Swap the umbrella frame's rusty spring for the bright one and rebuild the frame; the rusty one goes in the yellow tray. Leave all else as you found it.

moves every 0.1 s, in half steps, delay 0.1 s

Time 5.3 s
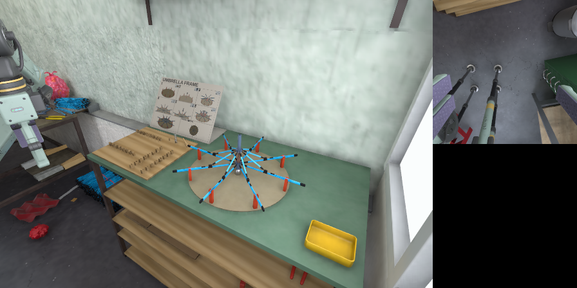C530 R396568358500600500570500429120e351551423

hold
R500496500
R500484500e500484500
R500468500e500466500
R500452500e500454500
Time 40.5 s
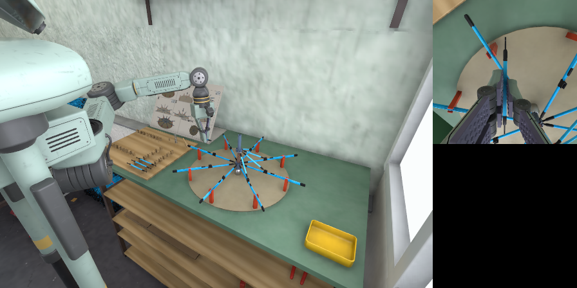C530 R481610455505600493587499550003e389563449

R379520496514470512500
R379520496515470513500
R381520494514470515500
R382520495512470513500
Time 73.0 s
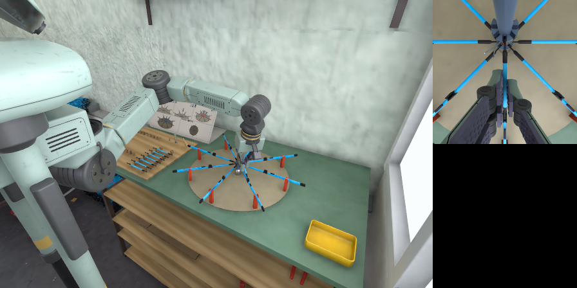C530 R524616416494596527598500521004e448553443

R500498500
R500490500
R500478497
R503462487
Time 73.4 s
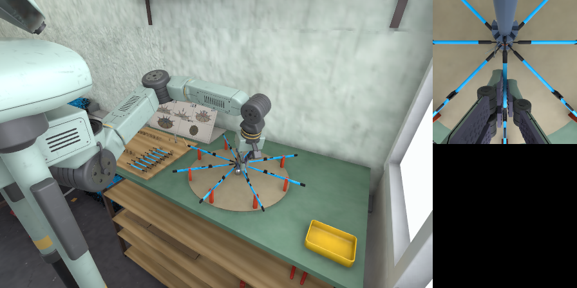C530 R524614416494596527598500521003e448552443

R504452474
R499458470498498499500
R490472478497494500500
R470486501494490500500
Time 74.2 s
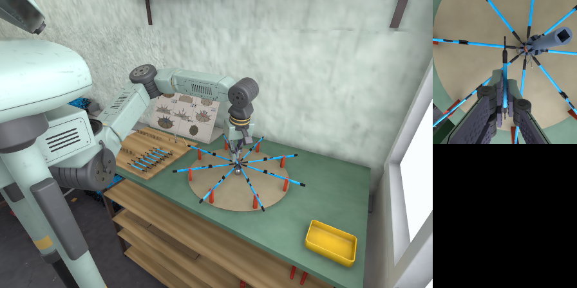C530 R512606417494598520595499532003e438548445

R404510573485476495500
R403512575485474495500
R403510575487474494500
R402512576487474494500
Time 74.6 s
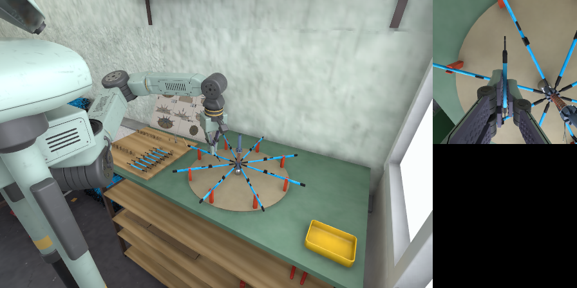C530 R490608434497600507587499550003e404556450

R402512576487474494500
R404512573488476492500
R406510572488476492500
R403510575489474491500
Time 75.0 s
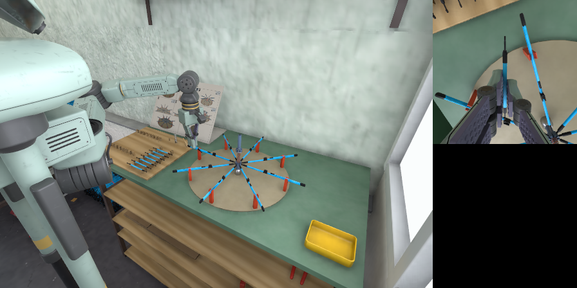C530 R473610448502600499577500563003e385562447

R404510573489476491500
R402516576491474489500
R407522573491476489500
R418532564492478491500
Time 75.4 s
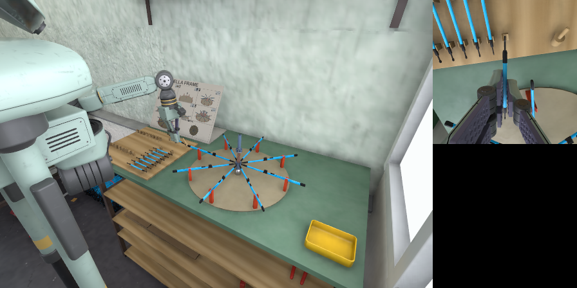C530 R450614465512599491563499578003e361572436

R430544556494482492500
R450554539497488495500
R472554523498492499500
R488544511500496500500
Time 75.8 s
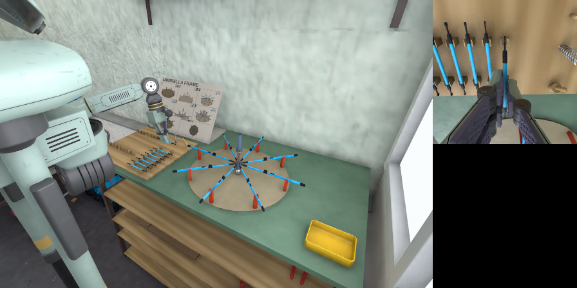C530 R439624474517598489555500583003e355580431

R497526503
R500512500
hold
hold
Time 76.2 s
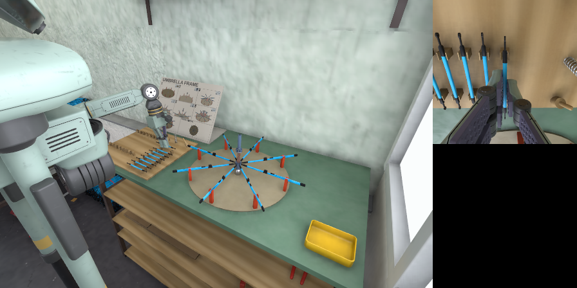C530 R439628474517598489555500584003e354582431

hold
R501508498
R501516498e498516499
R500520500
R500518500
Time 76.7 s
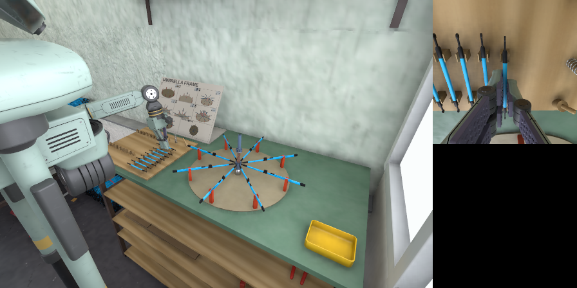C530 R439630474517598489555500584003e354584431

R500514500
R500510500
hold
R500502500500500500510
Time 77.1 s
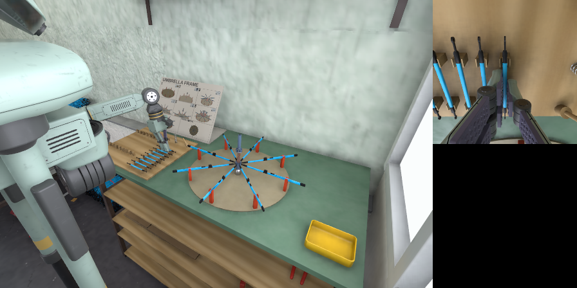C530 R439632474517598489555500584003e354586431

R500500500500500500508
hold
hold
R500498500
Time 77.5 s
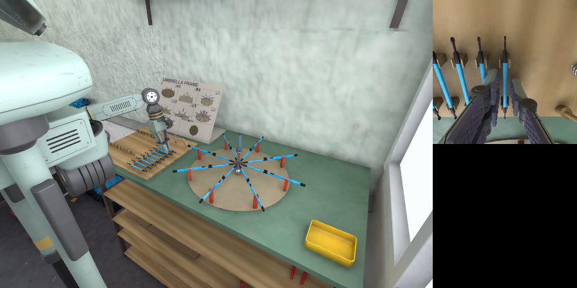C530 R439632474517598489555500584014e354586431

R500488500
R503476497500500500514
R515460492502504501500
R533448484500510503500
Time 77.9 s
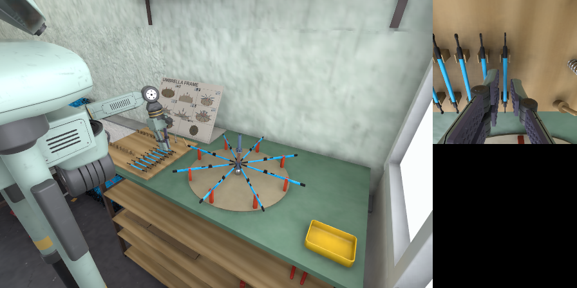C530 R439629474517598489555500584017e354584431

R559438469502516504500
R581438459503522505500
R596440451505526504500
R601442448505528504500
